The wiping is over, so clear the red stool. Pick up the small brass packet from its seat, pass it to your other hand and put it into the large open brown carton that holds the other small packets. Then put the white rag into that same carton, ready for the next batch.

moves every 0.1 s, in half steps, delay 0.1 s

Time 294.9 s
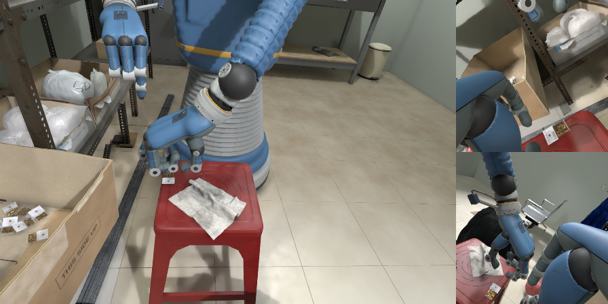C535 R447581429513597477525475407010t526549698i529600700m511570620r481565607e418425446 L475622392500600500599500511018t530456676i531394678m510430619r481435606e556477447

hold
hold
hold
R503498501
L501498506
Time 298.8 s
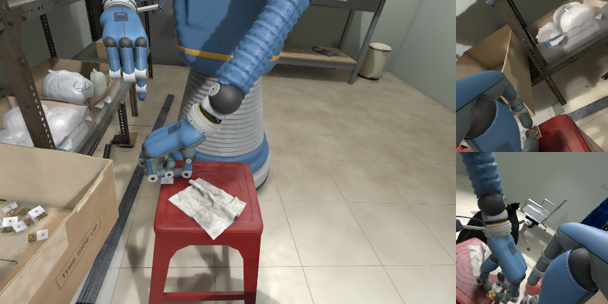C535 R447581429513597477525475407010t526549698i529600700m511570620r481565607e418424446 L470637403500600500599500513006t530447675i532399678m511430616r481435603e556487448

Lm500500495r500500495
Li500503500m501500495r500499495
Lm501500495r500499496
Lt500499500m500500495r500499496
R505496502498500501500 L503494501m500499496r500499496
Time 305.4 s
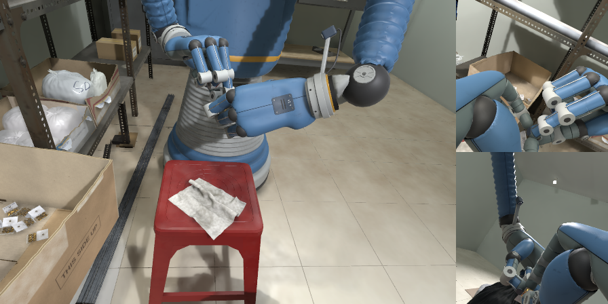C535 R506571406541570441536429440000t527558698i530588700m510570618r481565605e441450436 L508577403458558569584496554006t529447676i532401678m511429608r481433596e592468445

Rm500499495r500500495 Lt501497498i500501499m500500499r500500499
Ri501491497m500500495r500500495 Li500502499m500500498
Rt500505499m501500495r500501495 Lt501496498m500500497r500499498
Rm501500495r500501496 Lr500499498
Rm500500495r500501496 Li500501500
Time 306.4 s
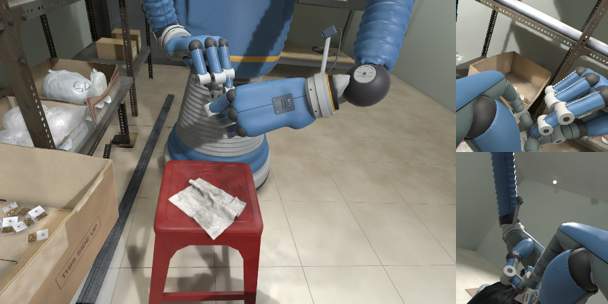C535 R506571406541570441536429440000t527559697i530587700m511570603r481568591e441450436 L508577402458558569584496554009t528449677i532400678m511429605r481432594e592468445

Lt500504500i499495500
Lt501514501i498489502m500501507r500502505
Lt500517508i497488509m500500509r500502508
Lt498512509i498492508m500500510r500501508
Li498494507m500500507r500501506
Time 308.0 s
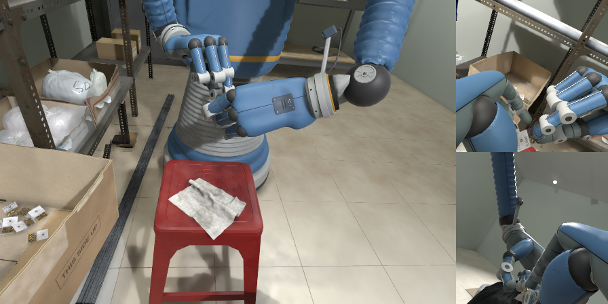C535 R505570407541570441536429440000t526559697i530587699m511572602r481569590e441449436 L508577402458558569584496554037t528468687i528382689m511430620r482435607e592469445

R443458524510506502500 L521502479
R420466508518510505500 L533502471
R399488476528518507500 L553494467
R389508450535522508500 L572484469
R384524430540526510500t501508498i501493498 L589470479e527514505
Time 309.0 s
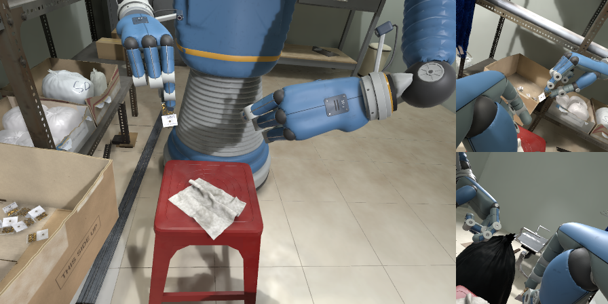C535 R467574395522591466522461411000t526559697i530587700m511572602r481569590e421421447 L534569394457559569584497555037t528468687i528382689m511430620r482435607e604467447

R387530422542530514500 L607444503
R384532421542530514500 L603446503
R384532421540530515500 L592452504
R383534420540530515500 L581458504
R384540421538528515500 L562466505
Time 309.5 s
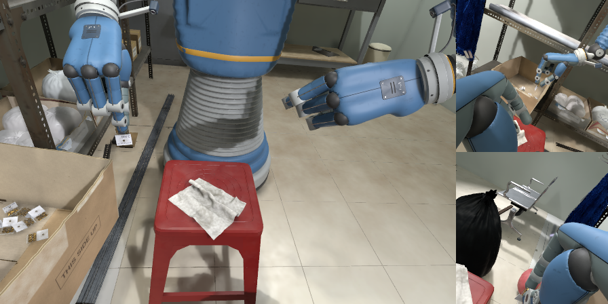C535 R443582381511599493505492400000t526559697i530587700m511572602r481569590e418417450 L554559394457559569584497555037t528468687i528382689m511430620r482435607e615461450

R387552422535528514500 L546474503
R394570428531524514500 L526482503
R403588437526522512500
R419606449520518510500
R431620461513514509500 L502496504
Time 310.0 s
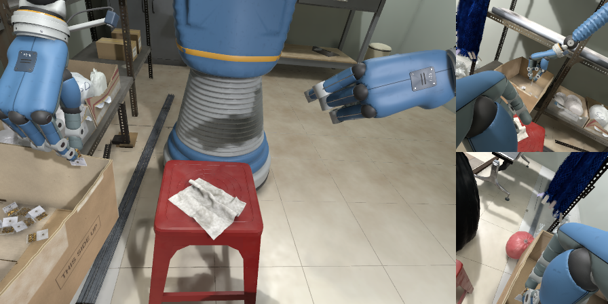C535 R421596368506598519488519403000t526559697i530587700m511572602r481569590e418432443 L562555394458559569584496554037t528468687i528382689m511430620r482435607e618460451

R449634475506510508500
R465642487501506506500
R479646497
R486648502
R488650503
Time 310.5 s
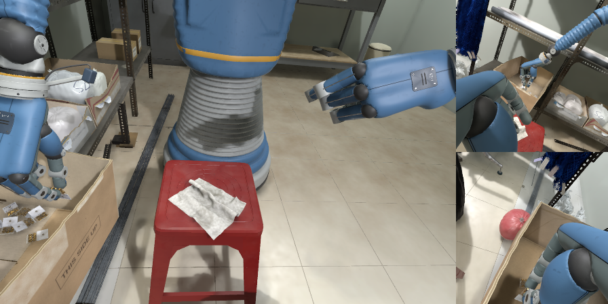C535 R411623364504596527482527405000t526559697i530587700m511572602r481569590e418460436 L562555394458559569584496554037t528468687i528382689m511430620r482435607e617460451

R489648505t502507498i501493498
R489636505
R492620506
R494596505
R495574504
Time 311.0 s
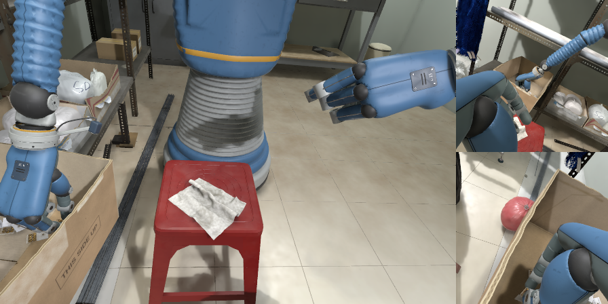C535 R409651364504596526482527405000t526559697i530587700m511572602r481569590e416486436 L562555394458559569584496554037t528468687i528382689m511430620r482435607e617460451

R499550503
R501530502
hold
hold
hold
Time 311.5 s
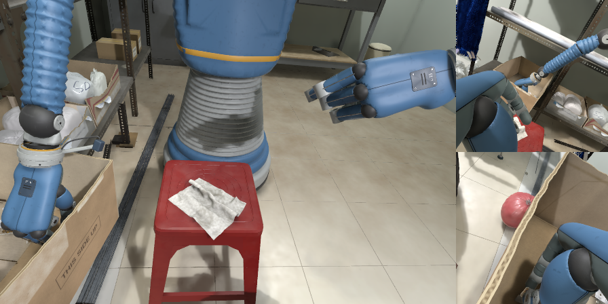C535 R408659364504597524482525405000t526559697i530587700m511572602r481569590e416494438 L562555394458558569584496554037t528468687i528382689m511430620r482435607e617460451

hold
R501496502
hold
Rt501504499i500497499
Rt500499500i500499500
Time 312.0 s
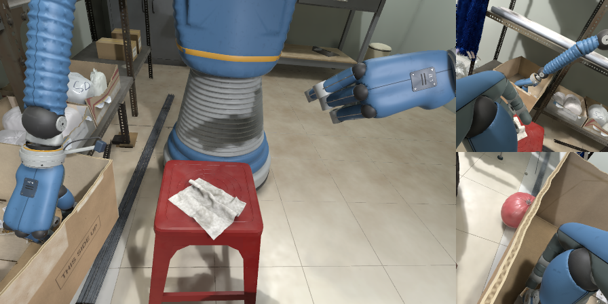C535 R408660364503597524482524405000t526559697i530587700m511572602r481569590e417494438 L562555394458558570584496554037t528468687i528382689m511430620r482435607e617460451

Rt500498500i500501500
Rt500497500i500503500
Rt500497500i499504500
Rt501493500i499510500m500500503r500498504
Rt501485500i498517500m500501507r500497509
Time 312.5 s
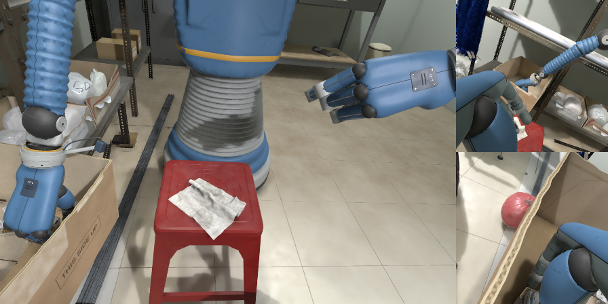C535 R408660364503597524482524405000t526555698i530591700m511572602r481569590e417494438 L562555394458558570584496554037t528468687i528382689m511430620r482435607e617460451

Rt500485501i498518500m500499506r500496510
Rm499498511r500499509
Rt500496500m499500507r500499507
Rm499502505r500500505
Rm500500504
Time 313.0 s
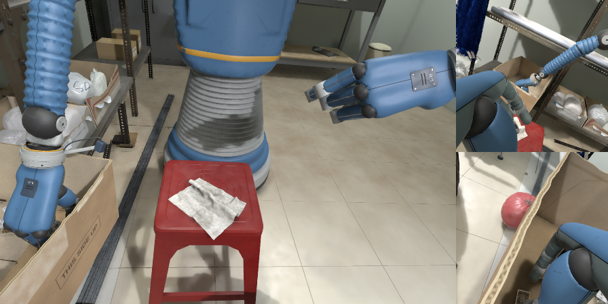C535 R408660364503597524482524405025t526540698i528611700m511571614r481565604e417494438 L562555394458558570584496554037t528468687i528382689m511430620r482435607e617460451

Rm500500503
Rm500500503r500500501
Rm500500503
R501494502m500499502
R501492502
hold
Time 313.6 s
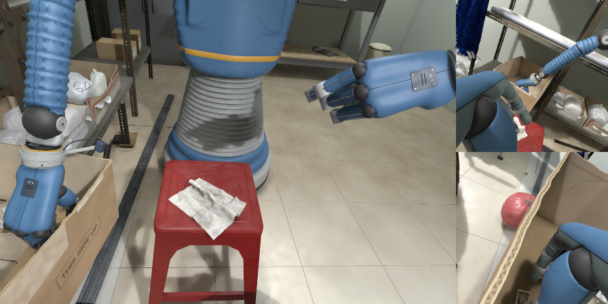C535 R408660364503597524482524405025t526539698i528611700m511570620r481565606e417494438 L562555394458558570584496554037t528468687i528382689m511430620r482435607e617460451

R501488502
R501480502
R501466502
R503448501
R503426501
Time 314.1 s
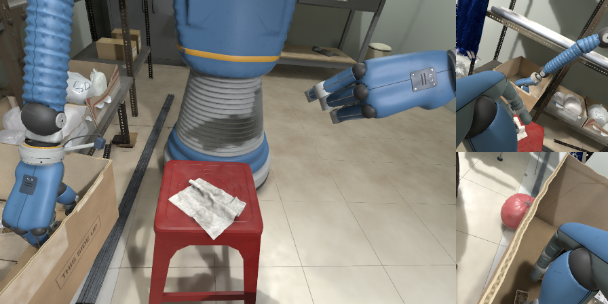C535 R408656364503597523482523405025t526539698i528611700m511570620r481565606e417489437 L562555394458558570584496554037t528468687i528382689m511430620r482435607e617460451

R504406500
R504388500
R507372501
R507362501
R512356501
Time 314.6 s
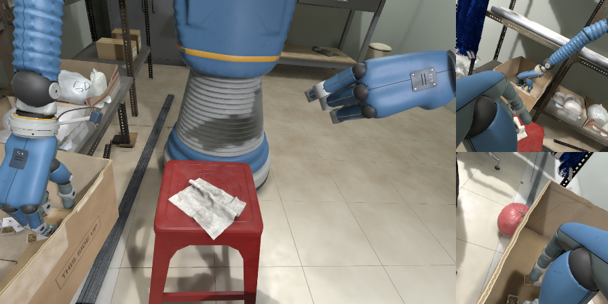C535 R409635364503598522481522404025t526539698i528611700m511570620r481565606e417467435 L562555394458558570584496554037t528468687i528382689m511430620r482435607e617461451

R521358503504498500500
R538362507503496501500
R560376512500494500500
R587394517498492501500
R611422521497492499500
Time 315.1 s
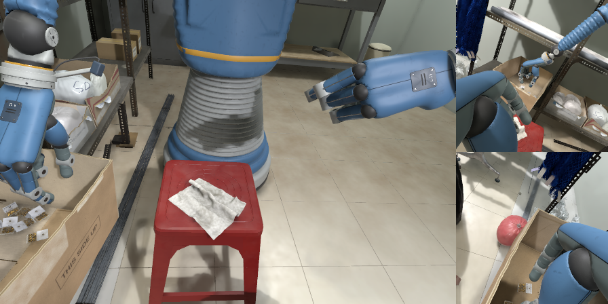C535 R417609365503598520483520403025t526539698i528611700m511570620r481565606e424442438 L562555394458558570584496554037t528468687i528382689m511430620r482435607e617461451

R628448524496490500500
R636468527494490501500
R641482529494488501500
R642488531491488500500
R644490530491488500500
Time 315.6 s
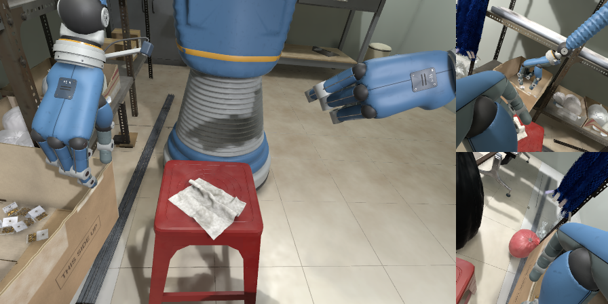C535 R443602369501599514490514402025t526539698i528611700m511570620r481565606e446433441 L562555394458558570584496554037t528468687i528382689m511430620r482435607e617461451

R641490529491488500500
R641490529491488500500
R641490529491490500500
R641490529490490498500
R640492530490490498500
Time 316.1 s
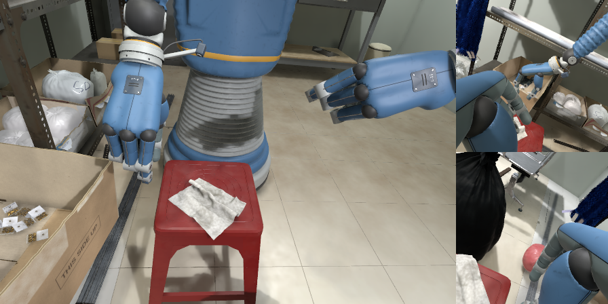C535 R472600374500600506497506400025t526539698i528611700m511570620r481565606e471432446 L562555394458558570584496554037t528468687i528382689m511430620r482435607e617461451

R639492528490488498500e592516532
R632506527491488500500e573526524
R617526523491490500500e550542508
R589550521493492499500e524560489
R555564514e499572474
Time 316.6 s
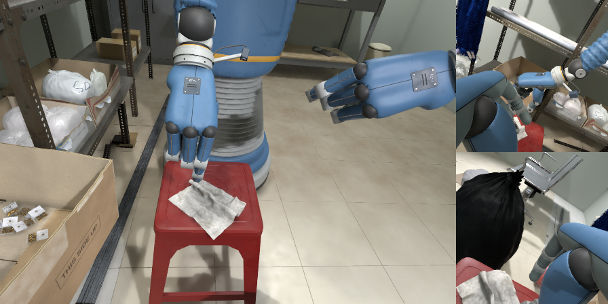C535 R497603378499600500504500400025t527539698i528611700m511570619r481565606e488436452 L563555394458558570584496554037t528468687i528382689m511430620r482435607e617460451

R528564509e477570464
R508554503e468562464
R501536502e469544470
Re480532481
hold
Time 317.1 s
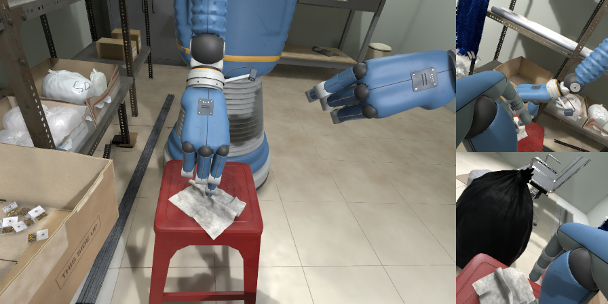C535 R501614378500600499505499400025t527539698i528611700m511570619r481565606e484445447 L562555394458558569584496554037t528468687i528382689m511430620r482435607e617460451

hold
hold
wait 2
R496498502
hold
hold
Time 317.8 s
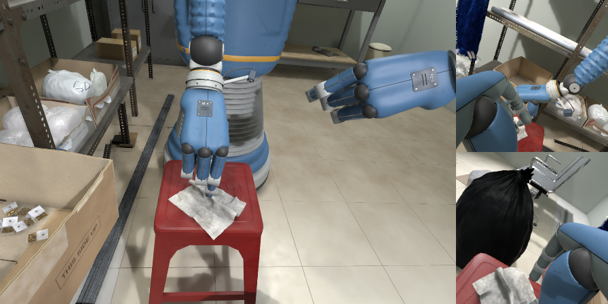C535 R501614378500600499505499400025t527539698i528611700m511570619r481565606e483445447 L562555394458558570584496554037t528468687i528382689m511430620r482435607e617460451

R496508502e488524488
R496522502e475538479
R496542502e462552471
R498554501e456566467
R498560501e454576466
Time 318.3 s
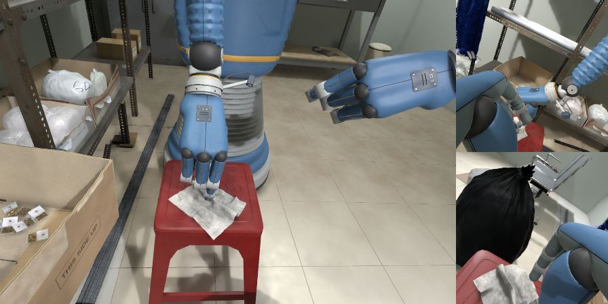C535 R501619378500600499505499400025t527539698i528611700m511570619r481565606e479450444 L562555394458558569584496554037t528468687i528382689m511430620r482435607e617460451

R498558501e453576469
R498550501e457570474
R496540502e464560479
R499528503e468548484
R498518501e472540487
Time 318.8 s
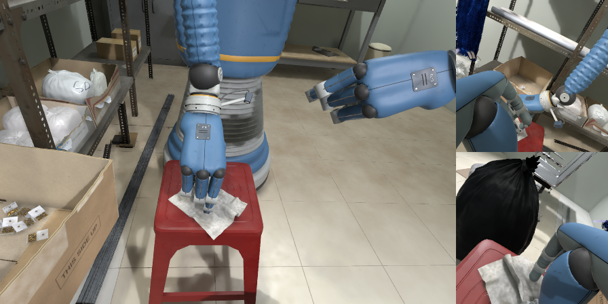C535 R500630378499600499505499400025t527539698i528611700m511570619r481565606e471461439 L562555394458558569584496554037t528468687i528382689m511430620r482435607e617460451

Re478528490
hold
R497504503
hold
hold
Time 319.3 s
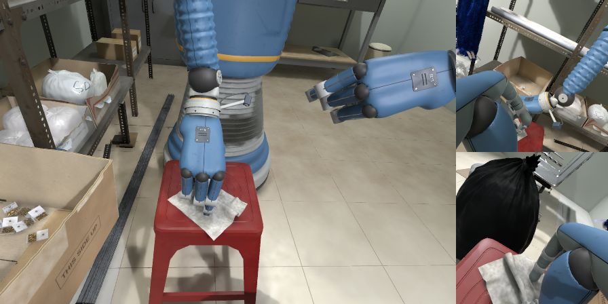C535 R501631378500600499505499400025t526539698i528611700m511570619r481565606e468462438 L562555394458558570584496554037t528468687i528382689m511430620r482435607e617461451

Ri499500500
Rt500505500i500494500
R497500503
Ri500494500
R498500505t500504500i501493500
Rt500504500i501493500
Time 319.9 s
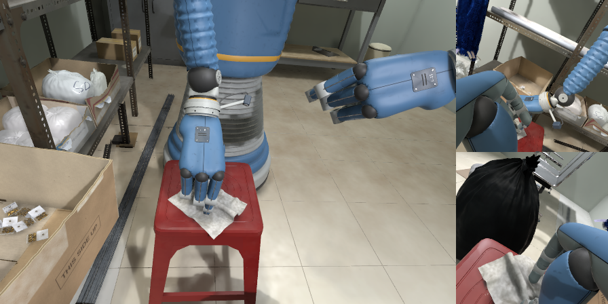C535 R500631378500600499505499400019t526543698i528606700m511570619r481565606e468462438 L562555394458558570584496554037t528468687i528382689m511430620r482435607e617461451

Ri501493499
Rt500504500i501493499
R499498503t500504500i500494500
Rt500504500
Rt500504500i500496500
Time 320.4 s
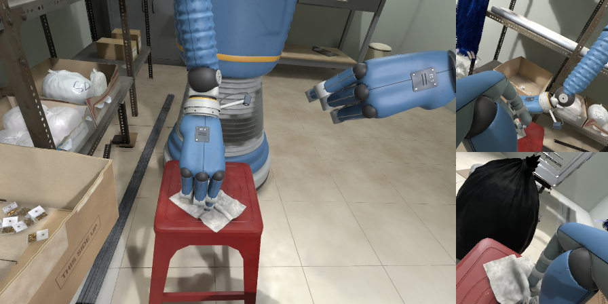C535 R500630378500600499505499400008t526548698i529595700m511570619r481565606e468462438 L562555394458558569584496554037t528468687i528382689m511430620r482435607e617460451

R499500503t500504500i501494500
Rt500504500
Rt500505500i501494500
Rt500505500i501494500
Rt500505500i501494500
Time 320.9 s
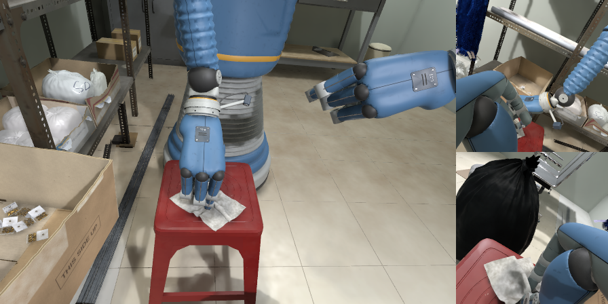C535 R501630378500600498505498400000t527555698i530589701m511570619r481565606e468462438 L562555394458558569584496554037t528468687i528382689m511430620r482435607e617460451

Rt500505500i501493499
Rt500505500
R499498503t500505500
Rt500505498i500494498
Rt501513496i502485495m500500496r500500496
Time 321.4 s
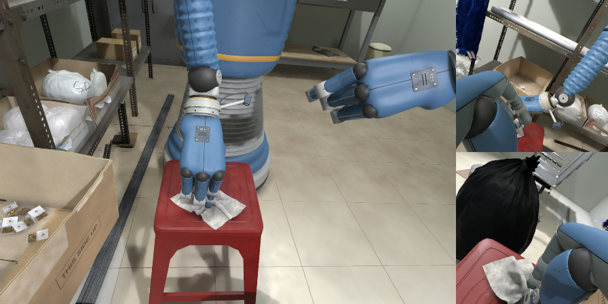C535 R501630378500600499505499400000t526559699i531584701m511570619r481565606e468462438 L562555394458558569584496554037t528468687i528382689m511430620r482435607e617460451

Rt502521493i504478492m500499495r500500495
Rt502525492i504477491m500499495r500500495
Ri504477491m500500495r500500495
Rm500500495r500501495
Rm500500495r500501496
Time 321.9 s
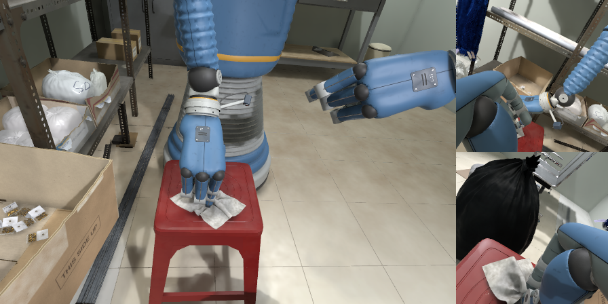C535 R501630378500600499505499400000t526558699i531582700m511569612r481565599e468462438 L562555394458558570584496554037t528468687i528382689m511430620r482435607e617460451

Rm500500495r500501496
Rm501500495r500501496
Rm501500495r500501496
Rm500501496r500501497
Rm500502497r500502497
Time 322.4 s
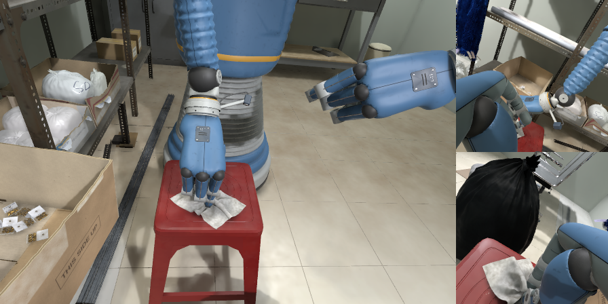C535 R501630379500600499505499400000t526559698i531583700m511569604r481567592e468462438 L562555394458558570584496554037t528468687i528382689m511430620r482435607e617460451

Rm500502498
hold
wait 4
R498486501
R498470501
R498446501
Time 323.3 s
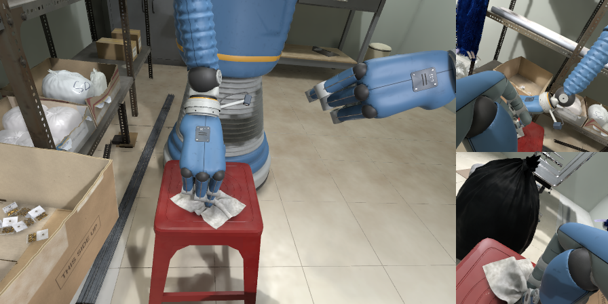C535 R501630379500600499505499400000t526559698i531583700m511572601r481569590e468461438 L562555394458558570584496554037t528468687i528382689m511430620r482435607e617460451

R498422501
R496398502
R496380502
R493374499
R489382501
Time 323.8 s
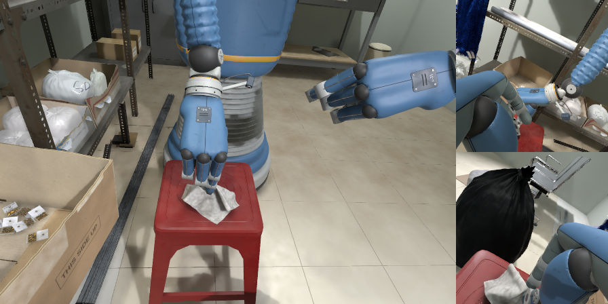C535 R501613378500600497505497400000t526559698i531583700m511572601r481569590e468443442 L562555394458558570584496554037t528468687i528382689m511430620r482435607e617461451

R485402500503500503500
R482424499
R484452499
R489474501
hold
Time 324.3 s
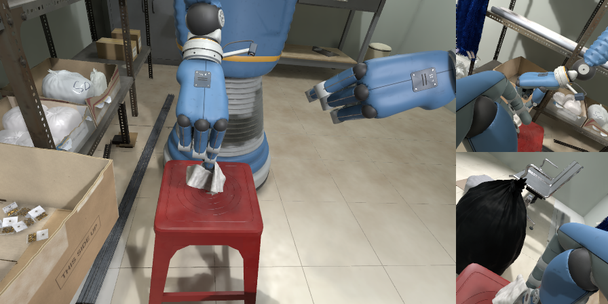C535 R498596378500600498505498400000t526559698i531583700m511572601r481569590e468429446 L562555394458558570584496554037t528468687i528382689m511430620r482435607e617461451

R496496502
hold
hold
hold
hold
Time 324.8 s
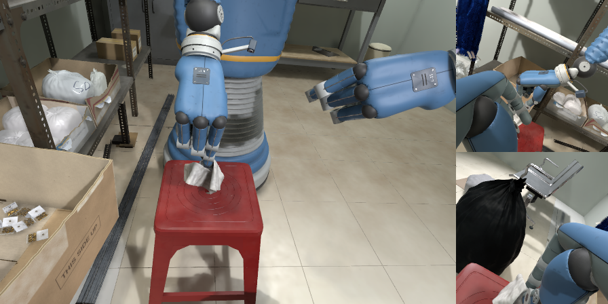C535 R498596378499600499505499400000t526559698i531583700m511572601r481569590e468429447 L562555394458558570584496554037t528468687i528382689m511430620r482435607e617460451

hold
hold
hold
hold
hold
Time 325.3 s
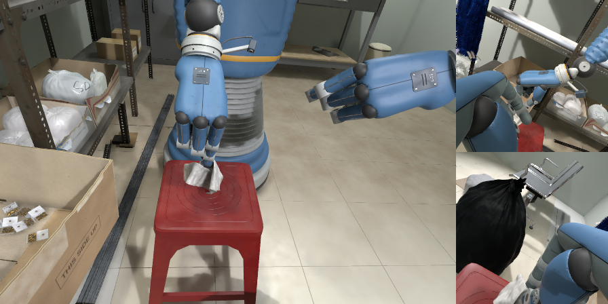C535 R498596378499600499505499400000t526559698i531583700m511572601r481569590e468429447 L562555394458558570584496554037t528468687i528382689m511430620r482435607e617460451

hold
hold
hold
hold
hold
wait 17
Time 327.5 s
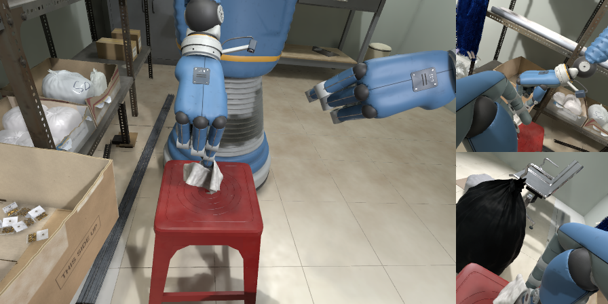C535 R498596378499600499505499400000t526559698i531583700m511572601r481569590e468429447 L562555394458558570584496554037t528468687i528382689m511430620r482435607e617460451

hold
R475494498503502501500
R449492495505504502500
R418488489508506503500
R397484488511506504500
R378482484511506506500
R364480482514508507500
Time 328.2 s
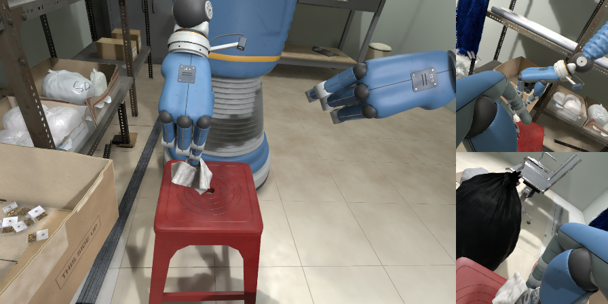C535 R485594377497600503502503400000t526559698i531583700m511572601r481569590e462425446 L562555394458558569584496554037t528468687i528382689m511430620r482435607e617460451

R355482481514508507500
R352480480514510507500
R350480481513508509500
R350480481513508509500
R350480481513508509500
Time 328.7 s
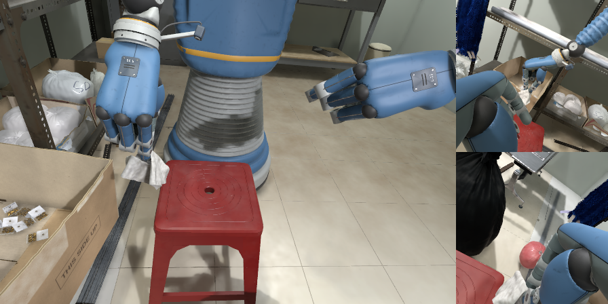C535 R457591374494599514496514401000t526559698i531583700m511572601r481569590e452422446 L562555394458558569584496554037t528468687i528382689m511430620r482435607e617460451

R352480480513510509500
R352488480513510509500
R353502482513508509500
R360528483511508510500
R372556486509506509500
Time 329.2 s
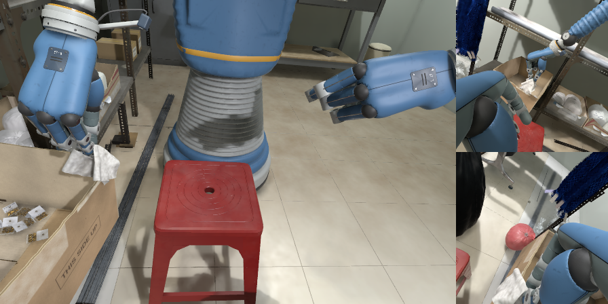C535 R427589371491596525490524403000t526559698i531583700m511572601r481569590e446426444 L562555394458558569584496554037t528468687i528382689m511430620r482435607e617460451

R396590491506506508500
R421616495503504507500
R447634500
R467642504
R480646505
